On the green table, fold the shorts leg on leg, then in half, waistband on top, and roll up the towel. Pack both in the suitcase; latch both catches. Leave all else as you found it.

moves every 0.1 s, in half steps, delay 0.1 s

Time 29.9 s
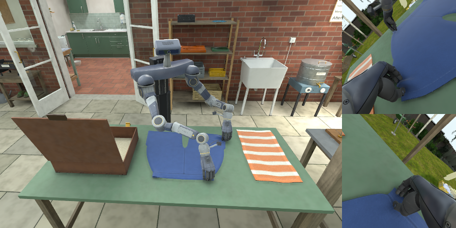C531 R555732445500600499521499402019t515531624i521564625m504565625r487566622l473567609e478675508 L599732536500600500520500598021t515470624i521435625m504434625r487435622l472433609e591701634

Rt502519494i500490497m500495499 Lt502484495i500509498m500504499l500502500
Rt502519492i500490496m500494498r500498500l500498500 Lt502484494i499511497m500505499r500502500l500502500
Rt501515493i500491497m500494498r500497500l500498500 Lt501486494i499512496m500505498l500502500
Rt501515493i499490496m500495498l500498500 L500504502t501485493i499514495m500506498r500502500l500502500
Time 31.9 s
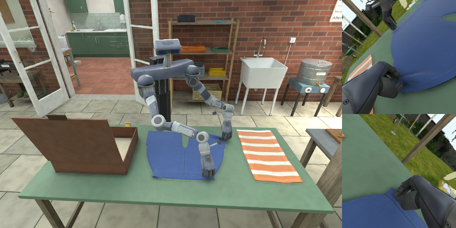C531 R554729445500600500521500402000t515552619i522556625m504554623r487553622l472555609e478674507 L599732536499600500520500598000t517454621i521439625m504440625r487444622l472442609e590701633

R498490500t500490505i499498500m500500502r500496500l500496500 Lt502481491
Rt500492505i499496500m500498502r500494500l500495500
R500498502t500492504i499495500r500499500l500499500
Ri499494499 Lr500501500l500501500
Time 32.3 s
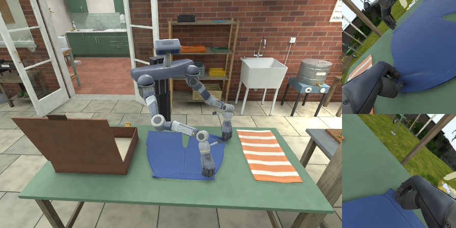C531 R554727445500600500521500402000t515547623i522556626m504554625r487548622l472551610e477673507 L599732536499600500520500598000t517454621i521438625m504440625r487444622l472442609e590701633

Rt501501499m500498499
Rt501502499 Li499518494
hold
Lm500508497
L498500500500500500500t502480490
hold
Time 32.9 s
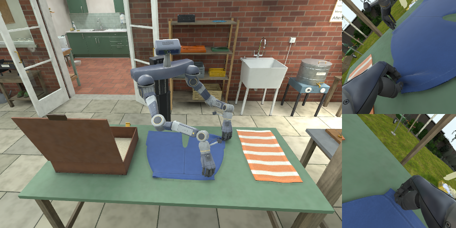C531 R554727445500600500521500402000t515545623i521554626m504552625r487551622l472552610e477673507 L599732536499600500520501598000t517455621i521439626m504440625r487445622l472443609e590701634

Li499518493r500501500l500501500
L500500502
hold
Rt501501500i500498499r500501500l500501500
R499498502t501497501i500500499m500502500r500503500l500504500
R499498504500502500500t500490501i500505500m500507500r500507500l500508500 L498498500
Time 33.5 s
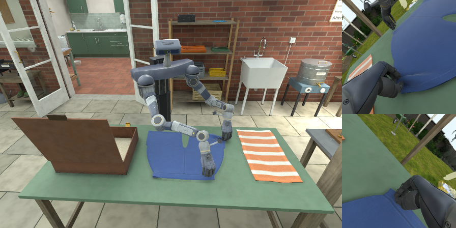C531 R554727445500600500521500402000t515544623i521554626m504552625r487551622l472553610e477673507 L599732536499600500521501598000t517455621i521439626m504440625r487446622l472444609e590701633

R499500504500504500500t500489501i500506500m500507500r500507499 L498494500
R499500506500506500500t500491500i500506500m500507500r500507500l500507500 L500492500
R500498508500506500500t500493500i500505499m500506500r500507500l500507500 L498492500
R500498508498508500500t500493500i500506500m500506500r500508500l501507500 L498490499m500508497
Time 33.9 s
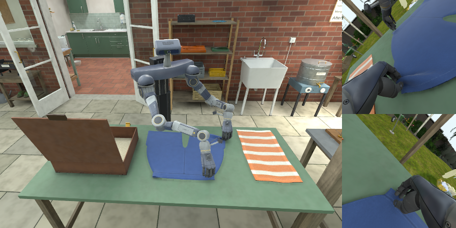C531 R555727446500600500518500402011t515534624i521560626m504560625r487559622l472562610e478673507 L599731536499600500520500598000t517455621i520439626m504440625r487446622l472444609e591701633

R498498509498508499500m500505500l501506500 L498490499501500498500
R500498510500508498500t500494500i500507500m500506500r500507500l500506500 L498492500
R500500510500510500500 L498492500t502479490i500519493
R500498510500510500500t500494500i500506500m500506500r500506500l500506500 L500492498
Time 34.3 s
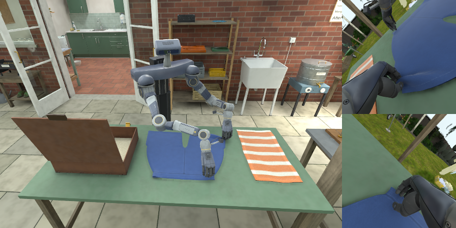C531 R555727448500600499511499401025t515527624i521567625m504567625r487568622l473570610e479673507 L599729535500600500521500598000t517455621i520439626m503441625r487446622l472444609e592700633

R500498510498510500500 L500492498i499519493
R501498512498510500500t500494500i500505500m500506500r500505500l500506500 L498494499r500501500l500501500
R499500513500510500500 L497496497t501479489
R499500513500510500500t501494500i500506500m500506500r500506500l500505500 L497498497
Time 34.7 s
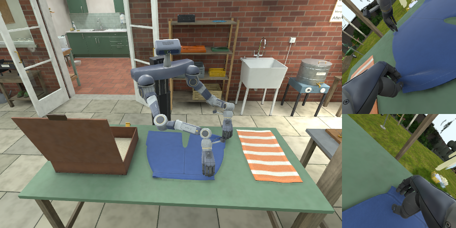C531 R556727450500600498503498400037t514521624i521573625m504573625r487573622l472576610e481673508 L599728535500600500521500598000t517454622i521438626m503441625r487446622l472444609e593699632

R500500510500510500500 L497498497
R500500510500510500500t500494500i500506500m500505500r500506500l500505500 L497496497
R500498508498510500500 L497496495
R500498508498508500500t500494500i500505500m500505500r500505500l500506500 L497498495
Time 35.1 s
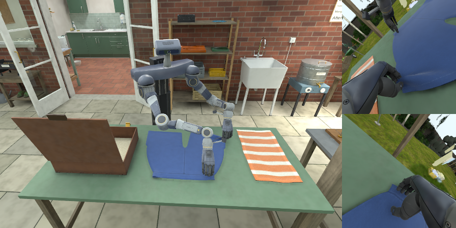C531 R556727452500600498495498400049t515515624i521579625m504579625r487580622l472581610e483673509 L599727533500600500521500598000t517454622i520438626m503441625r487446622l472445609e593699631

R500498508500508498500i500504500m500504500r500504500 L497498495
R500500508500506498500t500494500i500506500m500506500r500506500l501503500 L494498493
R497500507500504500500l500503500 L494498493
R497500505500504500500t500494500i500506500m500506500r500506500l500505499 L495496495
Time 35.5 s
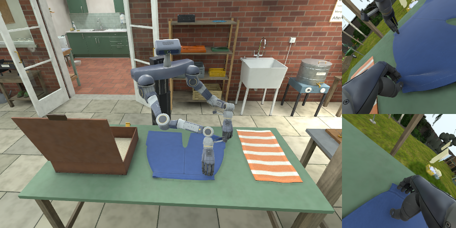C531 R557727454500600497490497401060t515509624i521585625m504585625r487585622l473586610e485673510 L598727532500600500521500598000t517454622i520438626m503441625r487446622l472445609e594698630

R499498504 L495496495
R499500504500502500500 L495498495
R499504502 L497498495
R498508500l500501500 L497498495
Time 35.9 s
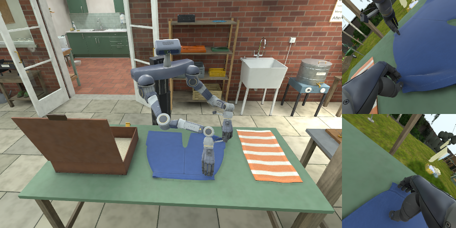C531 R557728454500600497488497401070t515505624i521589625m504589625r487590622l472591609e485673511 L598727530500600500521500598000t517454622i520438626m503441625r487446622l472445609e594698628

R496512501 L495498497
R496512501 L496498499
R496508501
R498504500
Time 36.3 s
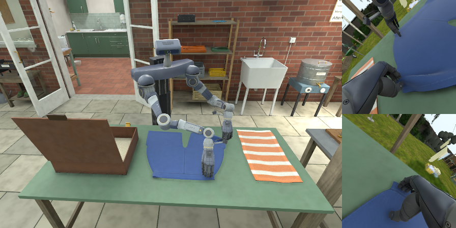C531 R557731454500600497488497401070t515504624i521590625m504589625r487590622l472591609e486674511 L597727530500600500521500598000t517454622i520438626m503441625r487446622l472445609e595698628

hold
hold
hold
R497502503
R497506503
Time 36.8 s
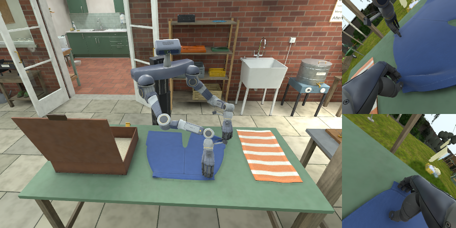C531 R557731454500600497488497401070t515504624i521590625m504589625r487590622l472590609e486674511 L597727530500600500521500598000t517454622i520438626m503441625r487446622l472445609e595698628

R498508500
R498508500
hold
R497508503
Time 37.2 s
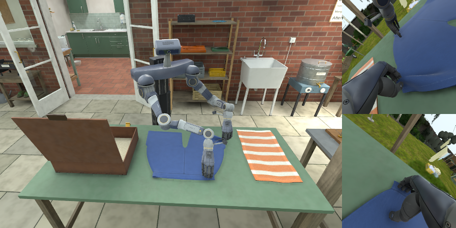C531 R557732454500600497488497401071t514504624i521590625m504589625r487590622l472590609e486675512 L597727530500600500521500598000t517454622i520438626m503441625r487446622l472445609e595698628

hold
Rt501505500i500498500m500499500r500494500l500495500
Rt501511500i500495500m500497500l500495500
Rt501517500i499492500m500496500l500496500
Rt501517500i499492500m500495500r500497500l499500499
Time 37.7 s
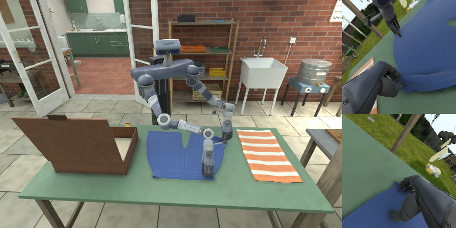C531 R557732454500600498488498401066t514506624i521587625m504588625r487585622l473583611e486675512 L597727530500600500521500598000t517454622i520438626m503441625r487446622l472445609e595698628

Rt502519499i500490500m500493500r500496500l499500498
Rt501513499i500493500r500494500l499499498
Ri500494500m500494500r500493500l499496498
Rt501504500m500494500r500493500l500494499
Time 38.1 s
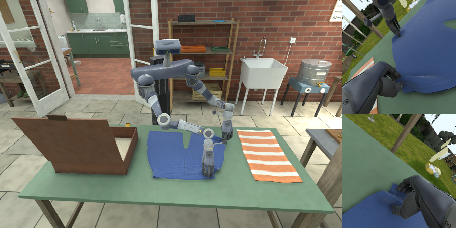C531 R557732454500600498488498401044t515521624i521578625m504582625r487580622l473581610e486675512 L597727530500600500521500598000t517454622i520438626m503441625r487446622l472445609e595698628

R496508501t501502500r500495500l500495500
Rt501500500i500499500m500498500r500498500l500499500
Rt501496500i500502500m500501500r500503500l500504500
Rt500493500i500503500r500505500l500506500
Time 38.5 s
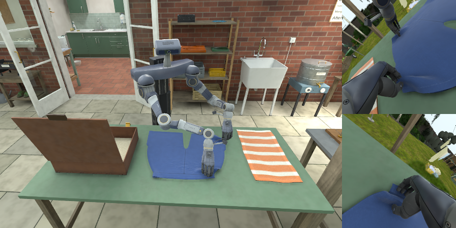C531 R557732454500600497488497401041t515521624i521576625m504578625r487574622l472576609e486675512 L597727530500600500521500598000t517454622i520438626m503441625r487446622l472445609e595698628

Ri500504500r500505500
Rt501493501m500501501
Rt501493501i500503500
Rt501493501m501501501
Rt501497501i500501500r500497500l500497500
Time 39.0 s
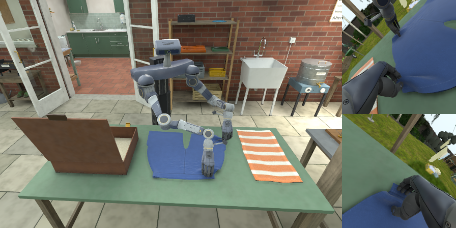C531 R557732454500600497488497401048t515516624i521579625m504579625r487580622l472582609e486675512 L597727530500600500521500598000t517454622i520438626m503441625r487446622l472445609e595698628

Rt501505500i500497500m500499500r500494500l500494500
Rt501511499i500494499m500497499
Rt501516498i500491499m500496499
Rt501518497i500491499m500494499r500498500l500498500
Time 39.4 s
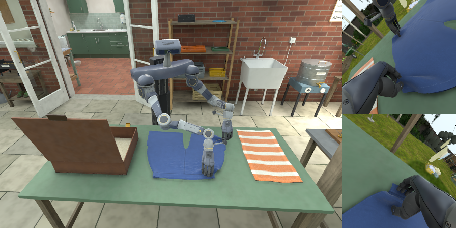C531 R557732454500600497488497401042t515520624i521576625m504578625r487574622l472576609e486675512 L597727530500600500521500598000t517454622i520438626m503441625r487446622l472445609e595698628

Rt502519496i500491499m500493499r500497500l500497500
Rt502515496i500491499m500493499r500495500l500496500
Rt501510498m500494500r500495500l500495500
Rt501503500i500496500r500495500l500495500
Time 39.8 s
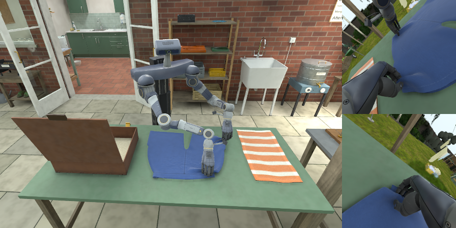C531 R557732454500600497488497401020t515534621i521568624m504571624r487570622l472573609e486675512 L597727530500600500521500598000t517454622i520438626m503441625r487446622l472445609e595698628

Rt501499501i500498500r500496500l500496500
Rr500496500l500496500
Rt500498501
Rt500503500i500497500m500497500
Rt501507498i500495499m500496500
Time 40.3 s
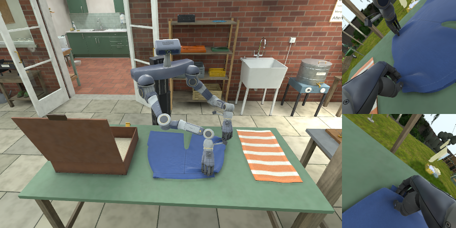C531 R557732454500600497488497401020t515533623i521566624m504569624r487565622l472567609e486675512 L597727530500600500521500598000t517454622i520438626m503441625r487446622l472445609e595698628

Rt502516495i500491498m500494499r500499500l500499500
Rt502520492i500488497m500493498r500498500l500498500
Rt503521491i499488497m500492498
Rt502517493i499489497m500493499r500497500l500497500
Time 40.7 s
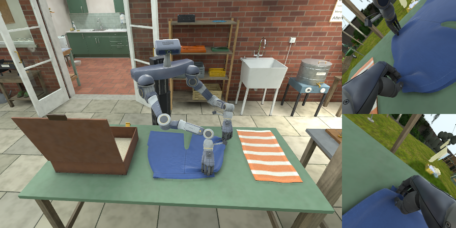C531 R557732454500600497488497401005t516542620i521561624m504564623r487563622l472565609e486675512 L597727530500600500521500598000t517454622i520438626m503441625r487446622l472445609e595698628

hold
Rt502515494i500488496m500495499r500497500l500497500
Rt502516493i500487496m501494498r500497500l500497500
Rm501493498r500497500l500497500
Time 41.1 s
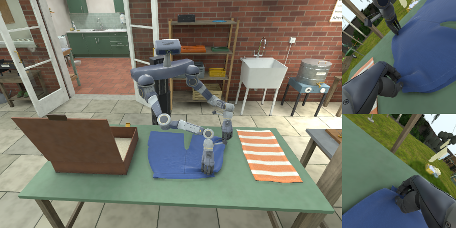C531 R557732454500600497488497401001t516545620i521561624m504561624r487560622l472562609e486675512 L597727530500600500521500598000t517454622i520438626m503441625r487446622l472445609e595698628

Ri499486495
Rt502517492i499485495m500493498r500498500l501498500
Rr500498500
hold
Rt502518491i500484494m500493497r500498500l500498500
Rm500492497
hold
R497506503t502519491 L498498500
R495504503m501493497 L496494501
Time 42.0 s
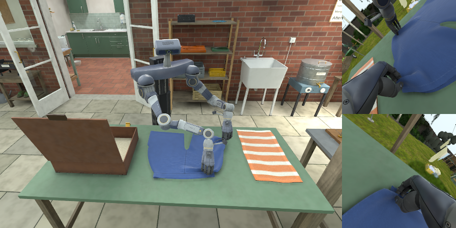C531 R557732454500600497488497401000t517545620i521560625m503559625r487555622l473557609e486675512 L597727530500600500521500598000t517454622i520438626m503441625r487446622l472445609e595698627

R493500504r500499500 L492488502
R490494502502500501500i499483494m501492497l500499500 L490480502
R488486503504500501500 L486474503500498500500
R488478501t502519491 L484470504
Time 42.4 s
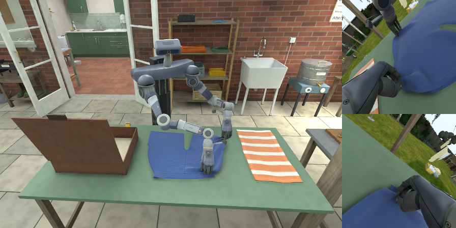C531 R556731454499600498488498401000t517545621i521560625m504558625r487554622l473556609e485675511 L596724530500600500520500598000t517454622i520438626m503441625r487446622l472445609e595697627

R488476501502500500500t502520490i499483493r500499500l500499500 L482468504
R486476503t502521490m500492497 L480468503500498500500
R484476504502500500500e487490489 L479468505e511488495
R486478503i499482493r500499500l500499500 L479470505e512488497
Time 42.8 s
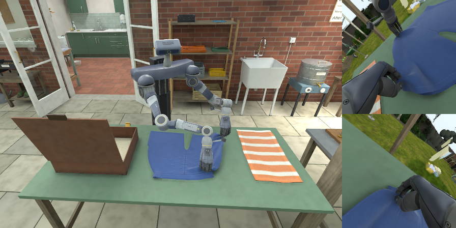C531 R554726455500600500488500401000t517545621i521560626m504558625r487554622l472555609e482674509 L592717530500600500519500598000t517454622i520438626m503441625r487446622l472445609e596696626

R486478503 L479472505500498500500e509492494
R484480504t502521489r500499500 L476470503e508492492
R482480502 L472466504
R481480505m501492496 L468466505
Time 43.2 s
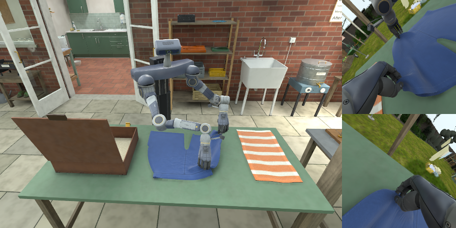C531 R551721455500600500488500401000t518545621i522560626m503557625r487553622l472555609e479673507 L587711531500600500518500598000t517454622i520438626m503441625r487446622l472445609e599694626

R479478505 L466464506500498500500
R477476505 L463462507
R474476504 L461462507
R474476504 L459460508
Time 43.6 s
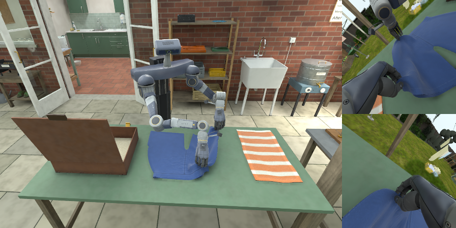C531 R546717456500600500488500401000t518545621i522560626m504557625r487553622l472555609e474673506 L580703532500600500517500599000t517454622i520438626m503441625r487446622l472445609e600692622

R475476506 L457460508500498500500
R473476506 L455460508
R470476505 L452460507
R470476505 L450460507e514472464
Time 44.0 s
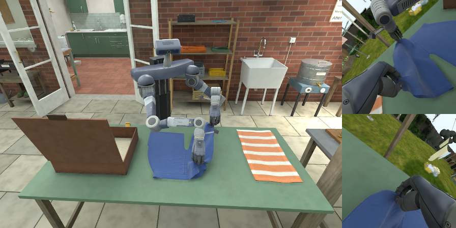C531 R541711457500600500488500401000t518545621i522560626m504557625r487553622l472555609e469673504 L570694534500600500516500599000t516454622i520438626m503441625r487446622l472445609e603688617

R471476507 L450460507e514470462
R471476507500502500500 L451462509500498500500m501508497e511472458
R468478505 L451464509
R469480507 L448466508
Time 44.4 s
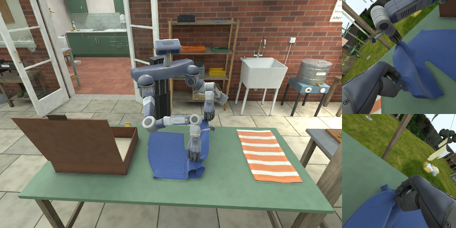C531 R534706458500600500487500401000t518545621i522560626m504557625r487553622l472555609e464674503 L560685535500600500515500599000t517454622i520438626m504442625r487447622l472445609e606682608

R469480507e476494495 L448468508t502478489i500520493
R468482505e476494495 L450470507500498500500
R470484505e479498497 L451474509e500462455
R471486507 L451476509i498520492r500501500l500501500e505452462
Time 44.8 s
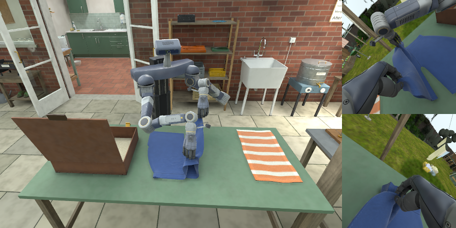C531 R528702459500600500487500401000t518545621i522560626m504557625r487553622l472555609e458673502 L549679537500600500514500599000t518455622i523439626m504442625r487447622l472445609e605675597

R471488507 L453480509m500508496e502452463
R473490508 L455484508t501477488e496458464
R473492506 L457488508500498502500e497456470
R473494506500502500500 L457492508e495458470
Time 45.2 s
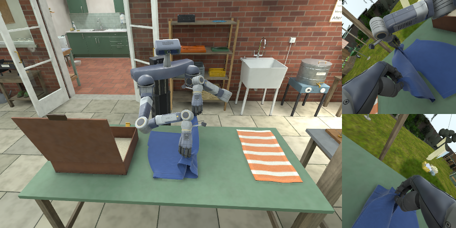C531 R522700460500600500487500401000t518545621i522560626m504557625r487553622l472555609e452674502 L538675538500600500514500599000t518455622i523439626m503442625r487447621l472446609e605664588

R475498508 L457498508
R475500506 L457502508
R471502507 L455506508e478482466
R469504507 L453512511500498500500e478464468
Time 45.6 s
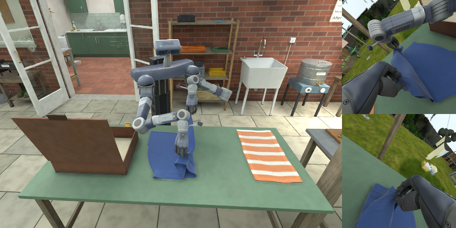C531 R516700461500600500486500401000t518545621i522560626m504557625r487553622l472555609e447676503 L529675539500600500513500599000t518455622i523439626m503442625r487447621l472446609e602658580

R469506507500502502500 L451514511e476468467
R469506507 L451516509e469486464
R471508507 L453518509e465494465
R473508506 L453520509
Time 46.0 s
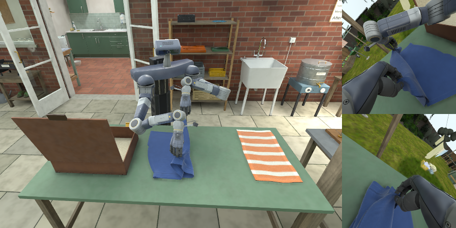C531 R509702462499600500485500401000t518545621i522560626m504557625r487553622l472555609e442678505 L518678541500600500513500599000t518455622i523439626m503442625r487447621l472446609e597652572

R473506508 L457520508
R475506508 L461518509
R479506507500502500500 L465516508500498500500
R483504506 L471514507
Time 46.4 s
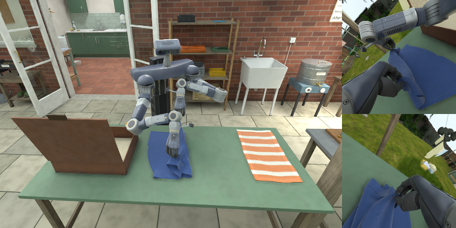C531 R503704463500600500485500401000t518545621i522560626m504557625r487553622l472555609e436680508 L508683543500600500512500599000t518455622i523439626m503442625r487447621l472446609e588652565

R484504504 L479510507
R491502504 L487506505
L493504504
R499498502
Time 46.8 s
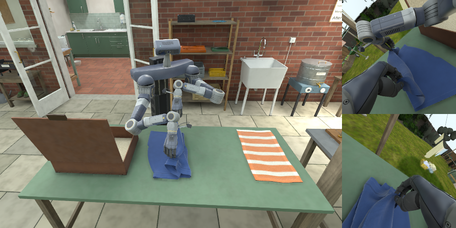C531 R500705464500600501485501401000t518545621i522560626m504557625r487553622l472555609e434682509 L504685543500600500512500599000t518455622i523439626m503442625r487447621l472446609e583652561

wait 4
R501498504
R503498503 L503498503
hold
hold
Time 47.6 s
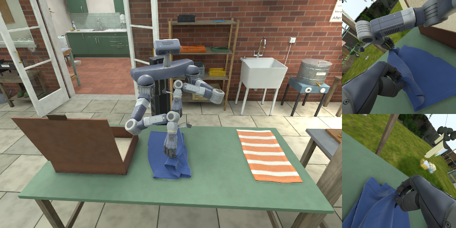C531 R500705464499600501485501401000t518545621i522560626m504557625r487553622l472555609e434682509 L504685543500600500512500599000t518455622i523439626m503442625r487447621l472446609e583652561

hold
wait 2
Re494486493
Re484462483
R500498502e476442477
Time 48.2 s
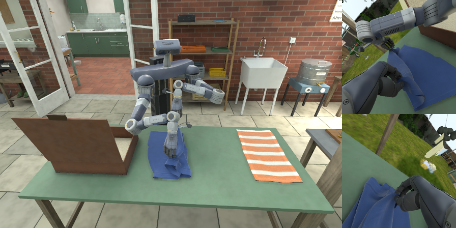C531 R500705464500600501485501401000t518545621i522560626m504557625r487553622l472555609e433681509 L504685543500600500512500599000t518455622i523439626m503442625r487447621l472446609e583653561

Re478434476
Re481434480
R501498504e485430481
Re492430483
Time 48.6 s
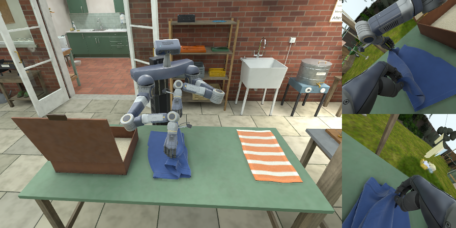C531 R500705464499600501485500401000t518545621i522560626m504557625r487553622l472555609e428667504 L504685543500600500512500599000t518455622i523439626m503442625r487447621l472446609e583652561

Re493442489
hold
hold
hold
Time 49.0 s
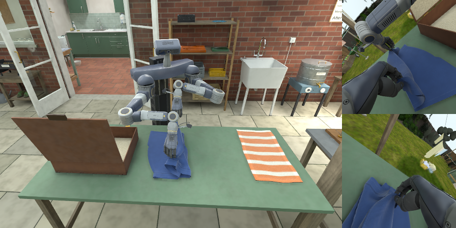C531 R500705464499600501485500401000t518545621i522560626m504557625r487553622l472555609e426655502 L504685543500600500512500599000t518455622i523439626m503442625r487447621l472446609e583652561

hold
hold
R499498502500500498500 L497502505
R497500503499500496500 L493504504
R492502502499500494500e487500505 L486506503498500499500
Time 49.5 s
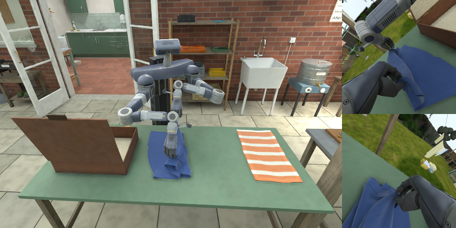C531 R500705464500600501485501401000t518545621i522560626m504557625r487553622l472555609e426656502 L504686543500600500512500599000t518455622i523439626m503442625r487447621l472446609e583652561

R488502503499500494500 L482510504
R484504502500500492500 L477514505
R482506502500500490500 L472518504500502498500
R480508503499502488500 L468520505e468498485
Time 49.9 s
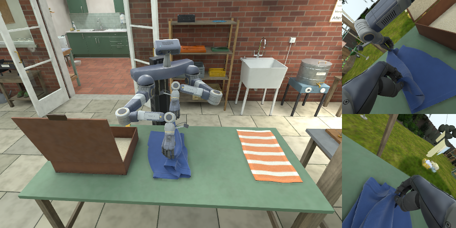C531 R497706464506600500485501401000t518545621i522560626m504557625r487553622l472555609e421657504 L499689544501600499512500599000t518455622i523439626m503442625r487447621l472446609e578653559

R478508503499502486500 L466522506
R478508501499500486500 L464524506500500498500
R478510503499500486500 L462526505
R476510503498500484500 L462526505500502498500
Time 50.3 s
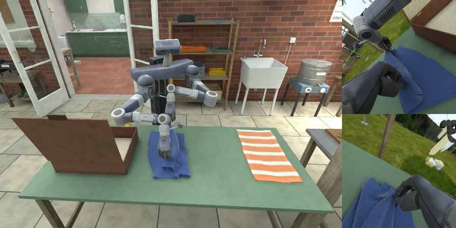C531 R493708464517599500484502401000t518545621i522559626m504557625r487553622l472555609e413661509 L491694544503600499512500599000t518455622i523439626m503442625r487447621l472446609e570654555

R476510503498500484500 L462524505500502498500
R478508501499502486500 L463526507
R478508501499502486500e471514533 L464526506500500498500
R480510503499500488500 L468524505
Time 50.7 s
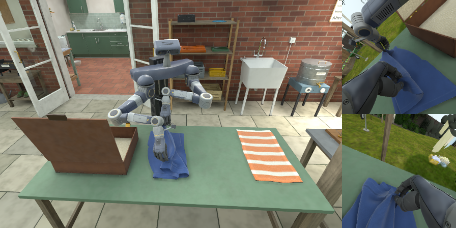C531 R488711464528596498484503401000t518545622i522559626m504557625r487553622l472555609e405667518 L483700545504600500513500599000t518455622i523439626m503442625r487447621l472446609e561657552

R482510502500500490500 L470522505500502498500
R484510502500500490500 L472522504
R484510502500500490500 L472522504500500498500e470504497
R482510504499502488500 L472524504500500498500e467502498
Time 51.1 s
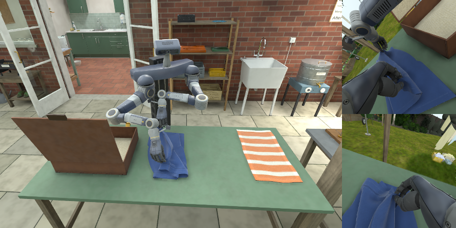C531 R484714463536593498484504401000t518545622i522559626m504557625r487553622l472555609e399670525 L476706545506600500514500599000t518455622i523439626m503442625r487447621l472446609e553659551

R482512504499502488500 L470526505500500498500
R482512502500500490500 L470526505499500496500
R482514500500500490500 L470528505499502496500
R484514502500500490500t501522489 L470528505500502498500
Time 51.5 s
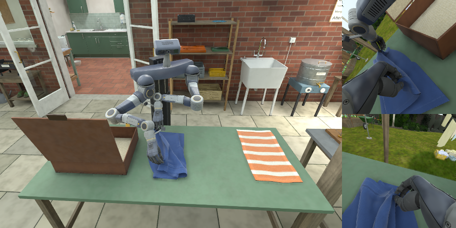C531 R481716463544590498484506401000t518545622i522559626m504557625r487553622l472555609e395674532 L470712545509600499514499599000t518455622i523439626m503442625r487447621l472446609e545660551

R484514502500502490500 L470528505500500498500
R484512502500502490500 L472526504499500496500
R484512502500502490500r500499500l500499500 L474524504499502496500
R486512501500500492500i498481493m500492496 L476522503e472500502
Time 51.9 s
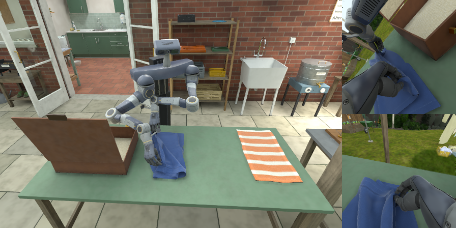C531 R477720463552586497484507402000t518546622i522560626m504557625r487553622l472554609e393677539 L463718546512599499515499599000t518455622i523439626m503442625r487447621l472446609e538663552

R488510501498500492500 L479522505500500498500e474504504
R490506502499500494500 L482518504500500498500e477506505
R492506502501500496500t501523488m501491496 L487514505
R496504501501500496500 L491508504
